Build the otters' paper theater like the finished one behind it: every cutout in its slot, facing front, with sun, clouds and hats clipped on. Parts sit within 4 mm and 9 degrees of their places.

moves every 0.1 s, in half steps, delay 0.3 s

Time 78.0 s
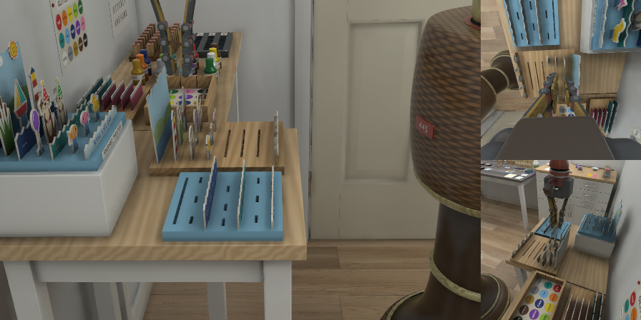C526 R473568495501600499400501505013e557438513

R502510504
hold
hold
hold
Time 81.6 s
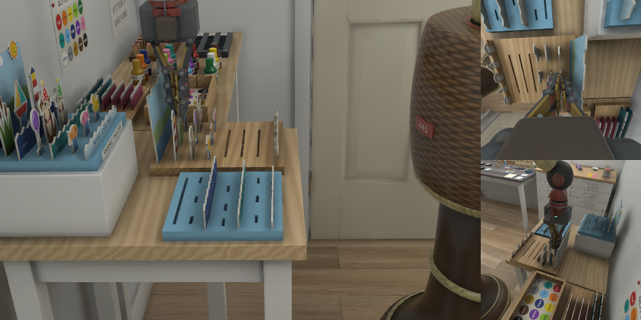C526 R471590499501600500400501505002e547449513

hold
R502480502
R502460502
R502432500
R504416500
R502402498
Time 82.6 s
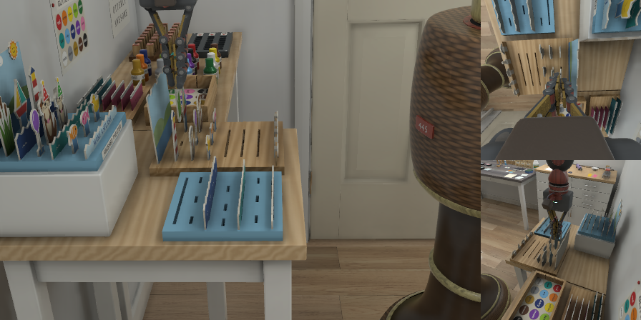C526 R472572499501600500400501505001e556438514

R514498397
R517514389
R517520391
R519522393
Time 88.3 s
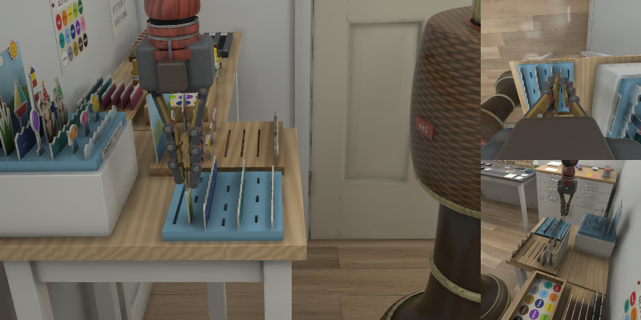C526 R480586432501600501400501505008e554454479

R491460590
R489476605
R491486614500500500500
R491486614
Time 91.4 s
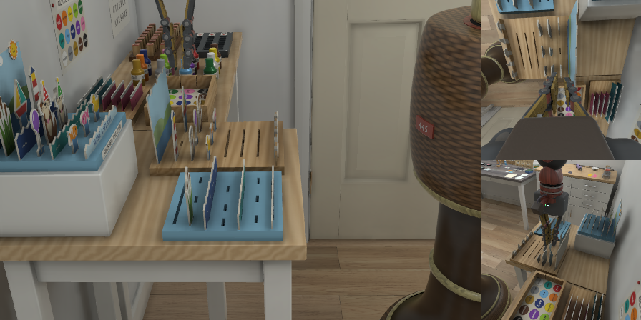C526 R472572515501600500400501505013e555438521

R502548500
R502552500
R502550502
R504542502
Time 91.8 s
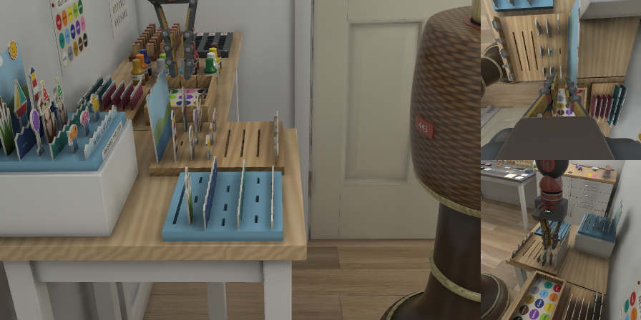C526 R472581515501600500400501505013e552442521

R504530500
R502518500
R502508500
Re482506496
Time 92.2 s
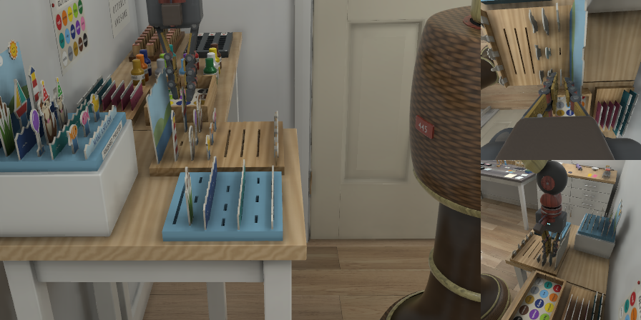C526 R472590515501600500400501505013e548447521

R500496500
R502498500500500500487
hold
hold
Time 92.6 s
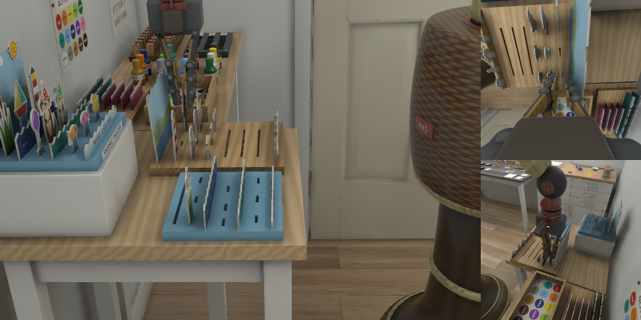C526 R472591515501600500400501505013e547447521

hold
hold
hold
hold
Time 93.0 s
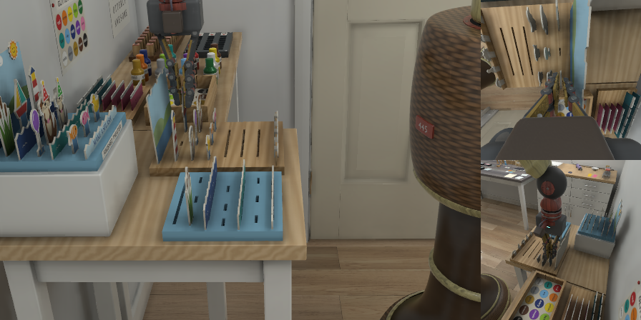C526 R472591515501600500400501505002e547448521

hold
hold
hold
R502478500
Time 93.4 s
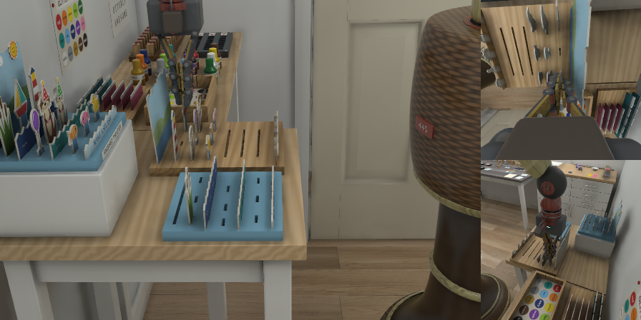C526 R472591515501600500400501505001e547448521

R502456500
R502426500
R504412498
R503412486
R507428467
R511456433
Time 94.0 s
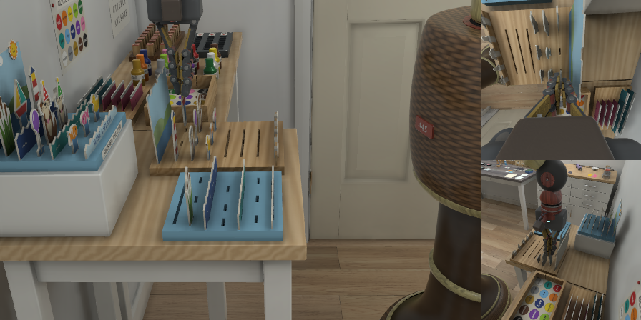C526 R472581515501600500400501505001e553441521

R516482405
R515500387
R516506383
R520510383
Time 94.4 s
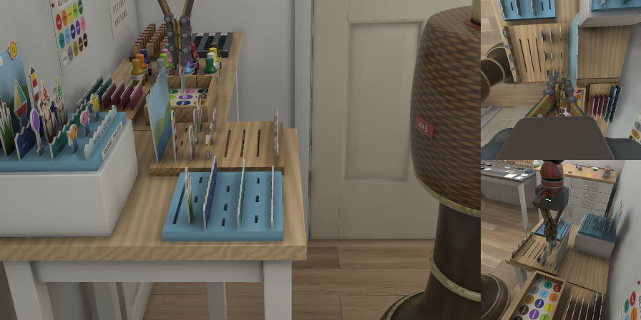C526 R474570506501600500400501505001e557437516

R520510385
R518510385
R518510385
R518512385
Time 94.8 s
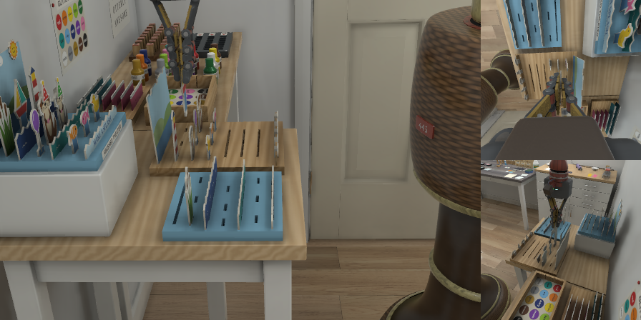C526 R477571482501600501400501505001e557439504

R517516391
R513530411
R511546435
R505548466
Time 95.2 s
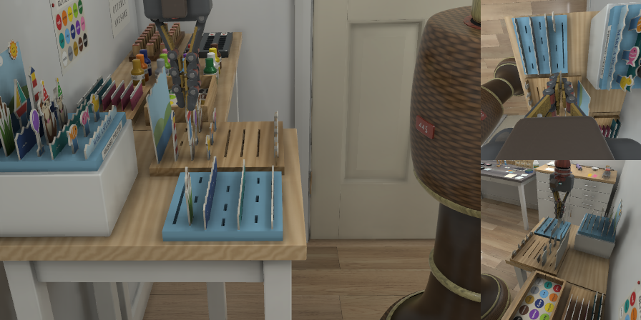C526 R480574459501600501400501505001e557443493

R503540488
R502522502
R502512504
hold
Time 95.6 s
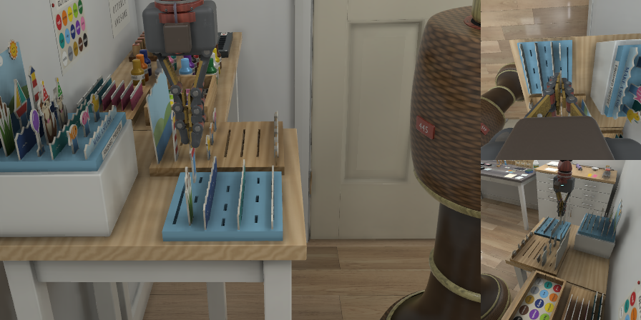C526 R481583447502600501400501505001e554449487

hold
hold
hold
hold
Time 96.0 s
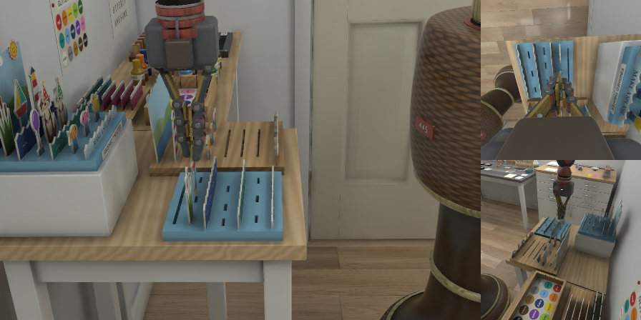C526 R481586447501600501400501505001e553450486

R502496504
R501496506
hold
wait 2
R502500502
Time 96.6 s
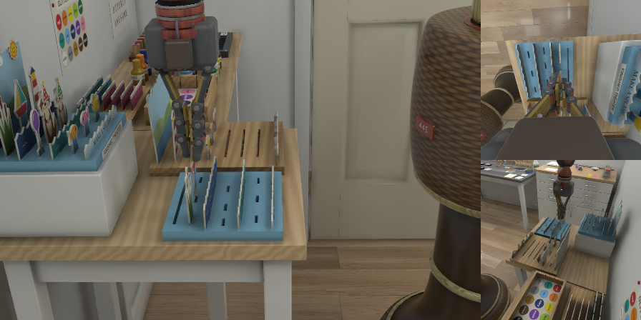C526 R481586447501600501400501505001e553450487

R502504502
R502508502
R502508502
R502508502
R502508502
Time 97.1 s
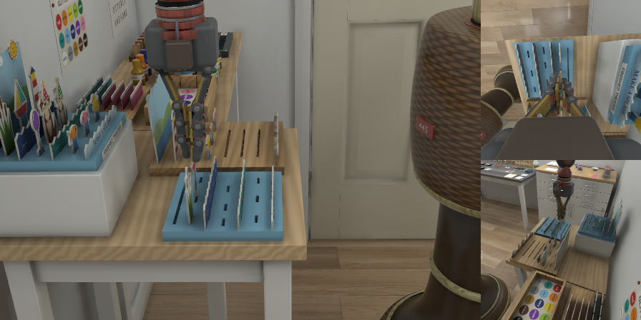C526 R481587447501600501400501505001e553451486

R502508502
R502506502
R502504502
R502504502
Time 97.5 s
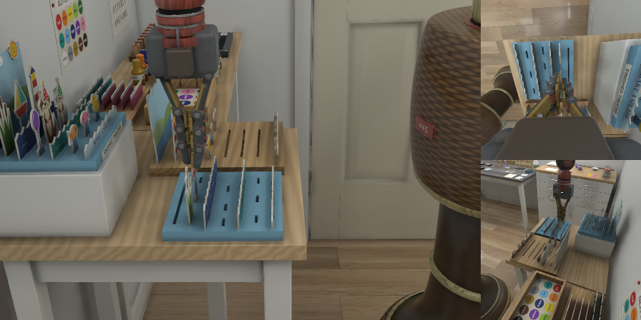C526 R481590447501600501400501505001e552452486

hold
hold
hold
hold
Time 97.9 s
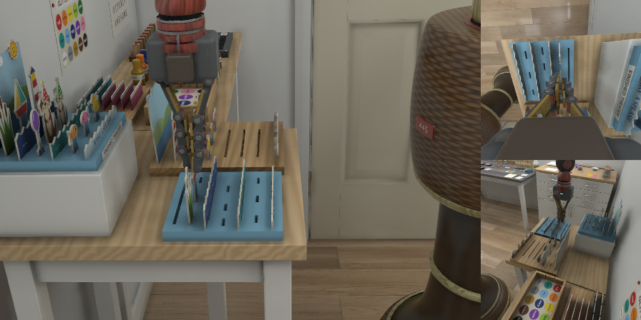C526 R481591447501600501400501505001e552453486

R502498502500500500510
R502498502500500500503
hold
hold
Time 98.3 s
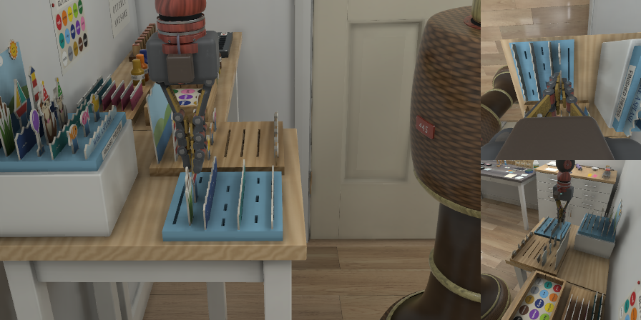C526 R481591447501600501400501505001e552453486

hold
hold
hold
hold
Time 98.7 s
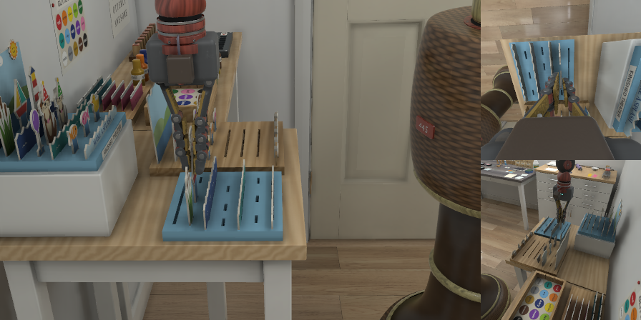C526 R481591447501600501400501505008e552453486

hold
R502480502
R502460502500500500505
R500430502
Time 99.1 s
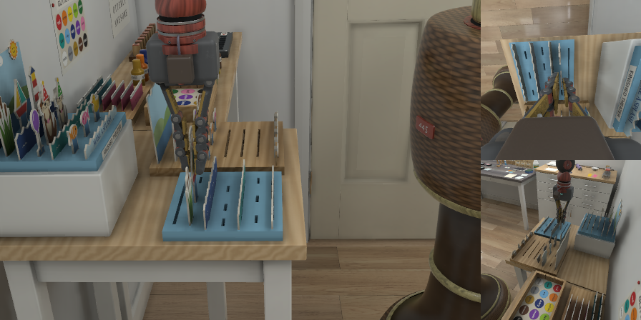C526 R481591447501600501400501505008e552453486

R501416508
R493414527
R487428551
R478448580
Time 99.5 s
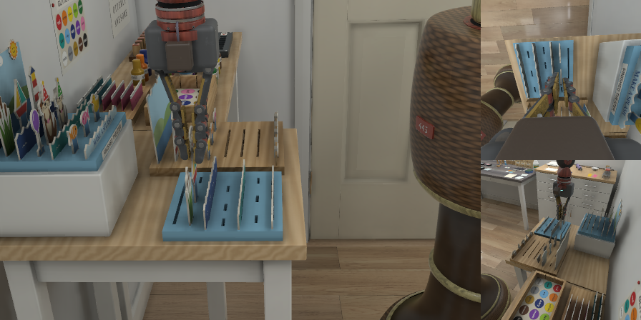C526 R481580447501600501400501505008e555447488

R472466600
R469476609500500500500
R471482608
R474492596
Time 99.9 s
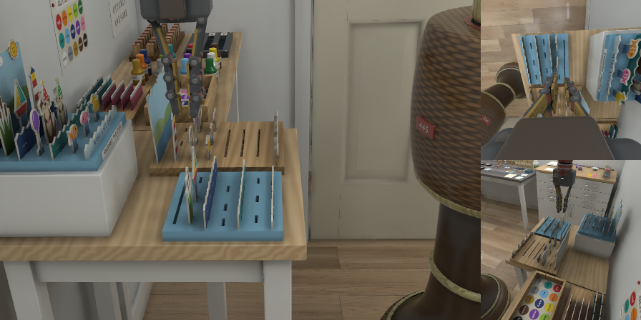C526 R477569461501600500400501505013e557441496

R480502582
R486514555
R493522529
R497520512
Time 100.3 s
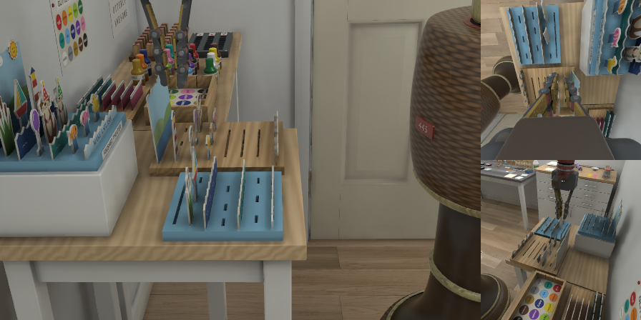C526 R472568480501600500400501505013e555440505

R500510504
R502502502
R504498500
hold
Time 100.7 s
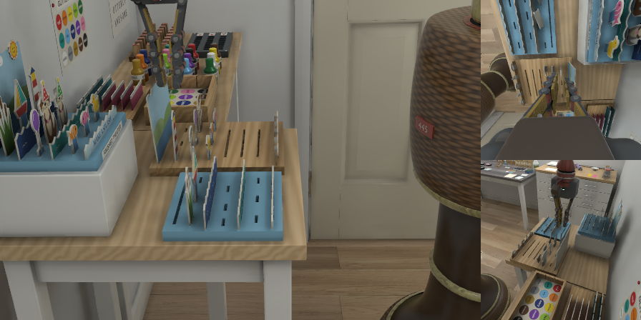C526 R470572484501600500400501505013e553442507

hold
hold
hold
R502510502
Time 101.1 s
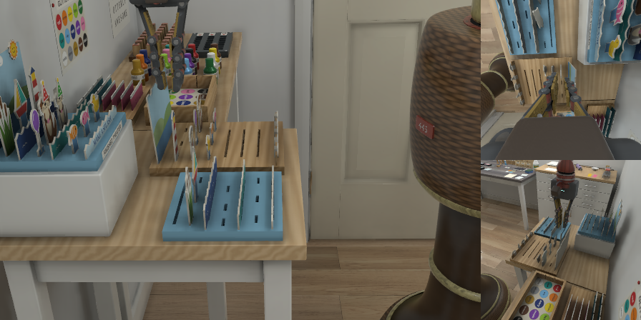C526 R471572484501600501400501505013e553442507

R502524502
R504538502
R502542502
R502546502
R502546504
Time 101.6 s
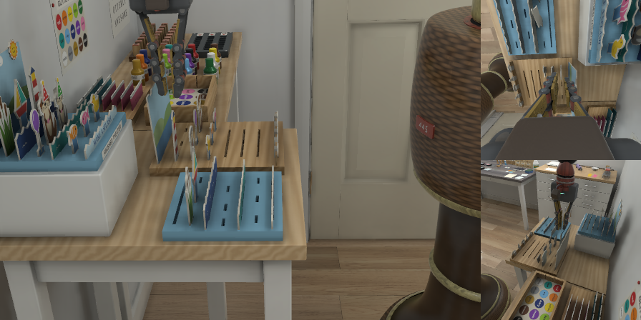C526 R471578484501600501400501505013e552444506

R504538504
R502526502
R502514502
R502508502
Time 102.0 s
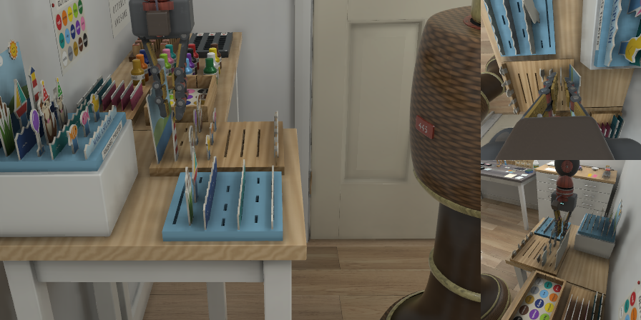C526 R471586484501600501400501505013e548449505

hold
hold
R502496502500500500487
hold
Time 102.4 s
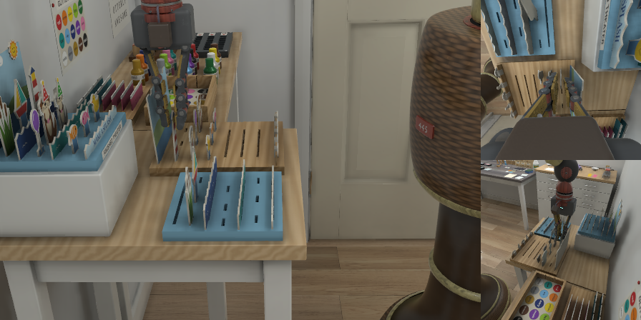C526 R471589484501600501400501505013e547450505

hold
hold
hold
hold
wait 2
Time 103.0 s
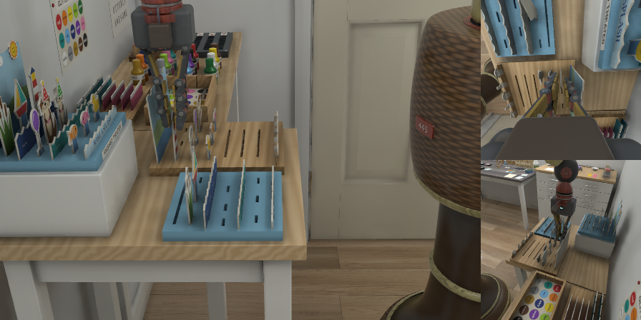C526 R471589484501600501400501505002e547450505

R502480502
R502460502
R500432502
R504418500
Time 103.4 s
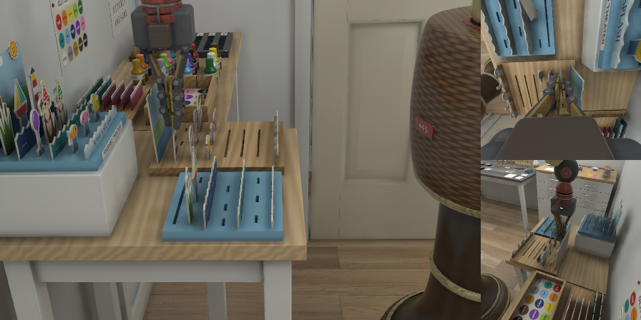C526 R471589484501600501400501505002e547450505

R504412496
R509424489
R519456470
R530488447
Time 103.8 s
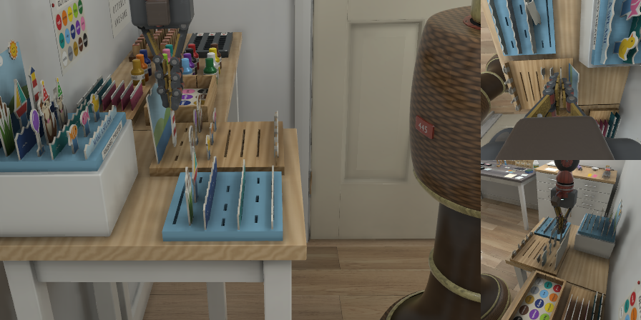C526 R471576484501600501400501505002e553442506

R541522430
R544538422
R541552434498500500500
R531552451
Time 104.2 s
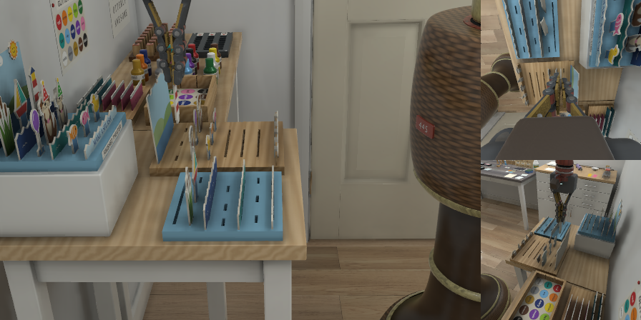C526 R476570474501600501400501505002e557440502

R519546476
R509532491
R504520500
R502510502
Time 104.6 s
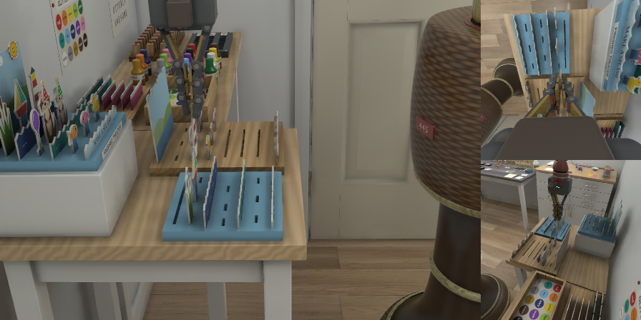C526 R482581463501600501400501505002e556444496

hold
hold
R502496502
hold
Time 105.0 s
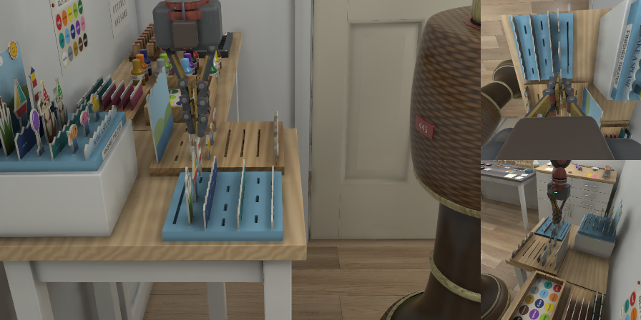C526 R482584463501600500400501505002e555445495

hold
R502502502
R502506502
R502508502
R500506502
R502506504
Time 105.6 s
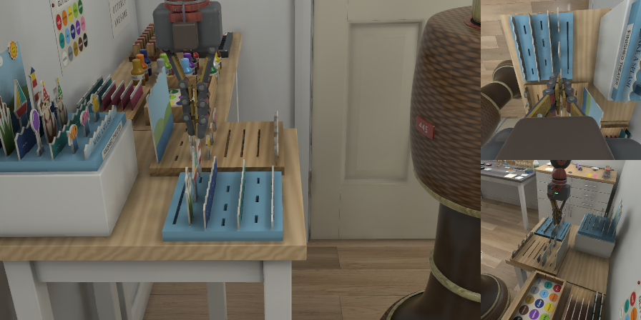C526 R482585463501600500400501505002e555446495

R502508504
R502508502
R502508502
R502506502
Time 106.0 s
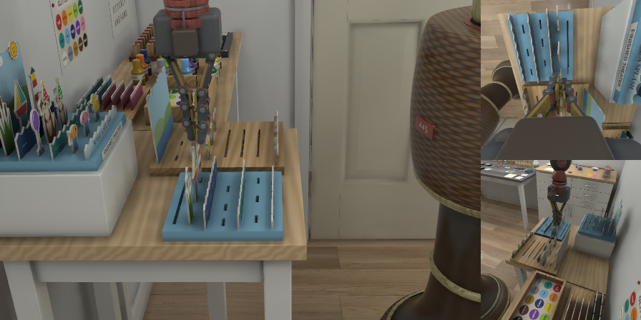C526 R482587463501600500400501505002e554447495

R502504502
R502500502
hold
hold
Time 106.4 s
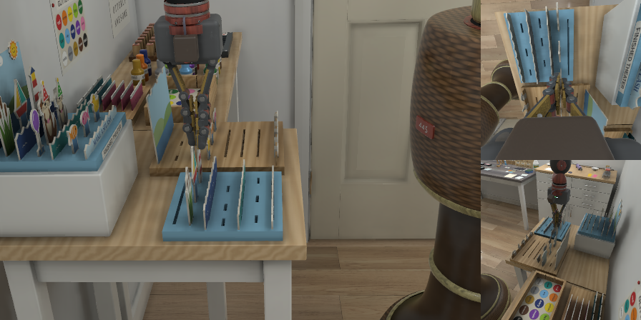C526 R482589463501600500400501505002e553448494

hold
R502498502
R502500502
hold
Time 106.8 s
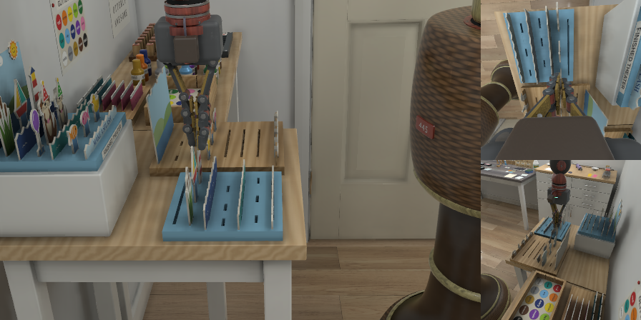C526 R482589463501600500400501505002e553448494

hold
hold
hold
hold
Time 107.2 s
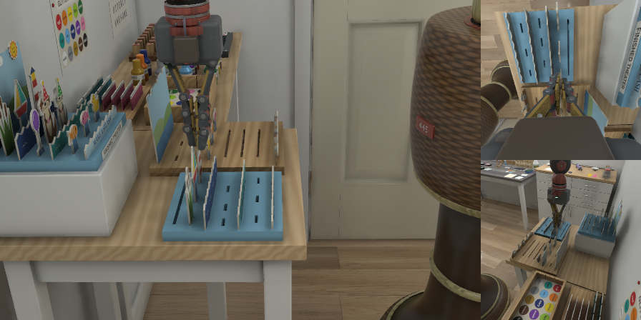C526 R482589463501600500400501505002e553448494

hold
hold
R502500502500500500510
R502500502500500500503
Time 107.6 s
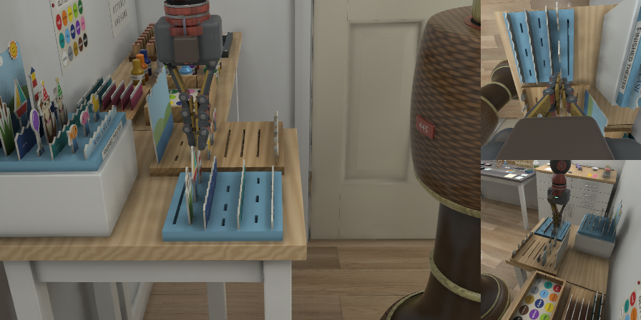C526 R482589463501600500400501505002e553448494

hold
hold
hold
hold
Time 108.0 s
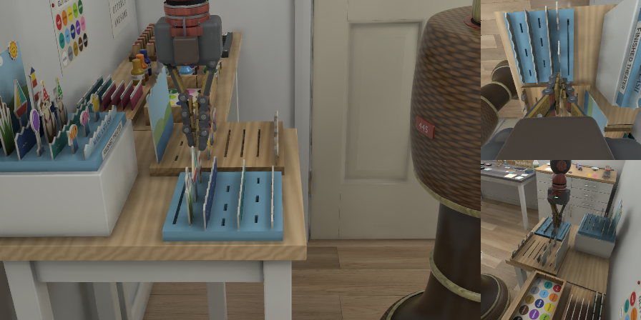C526 R482590463501600501400501505008e553449494

hold
hold
hold
hold
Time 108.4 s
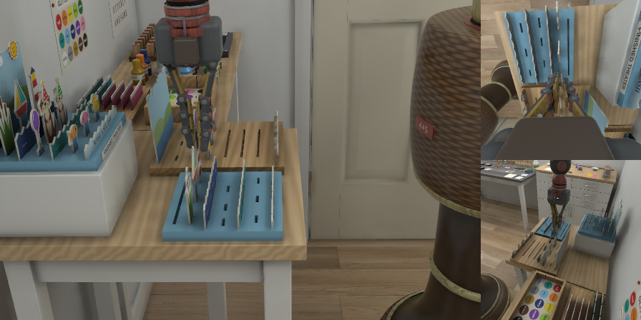C526 R482589463501600501400501505008e553448494

R502480502
R502460502500500500505
R502434502
R503426508
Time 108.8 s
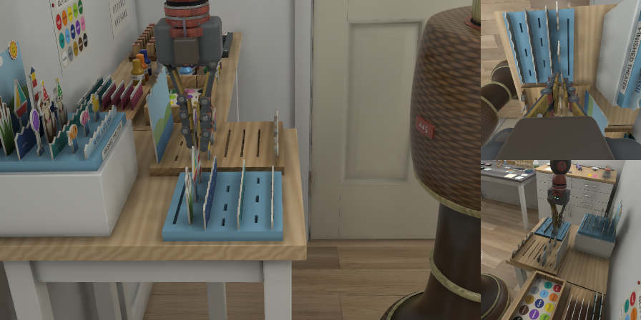C526 R482589463501600501400501505008e553448494

R499432528
R497452554
R492480584
R490500601
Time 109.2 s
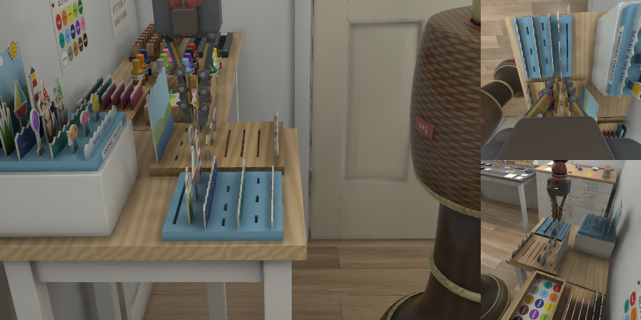C526 R482575466501600501400501505013e558441497

R489516611
R491518608
R493526594
R495530574
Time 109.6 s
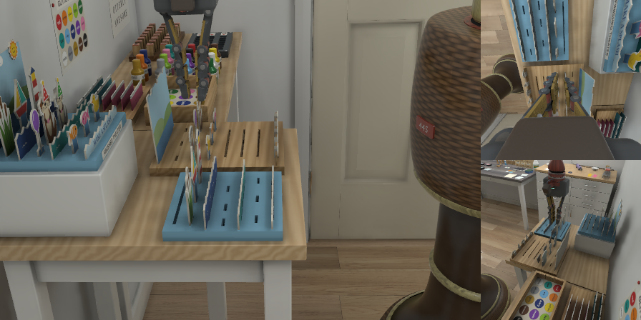C526 R480576486501600500400501506013e558439506

R497532548
R499528526
R501520508
R502510502
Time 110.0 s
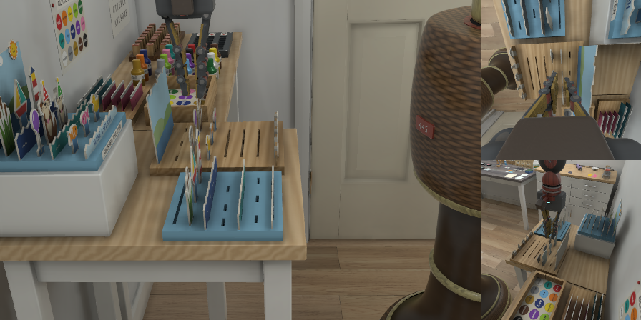C526 R479581498502600500400502505013e555441513

hold
hold
R502496502
hold
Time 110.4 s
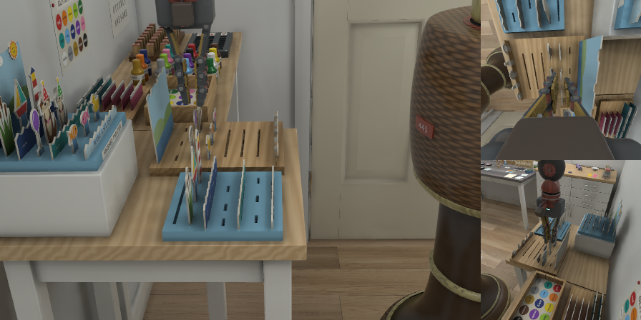C526 R479585499501600501400501505013e553443513

hold
hold
R502512500
R502528500
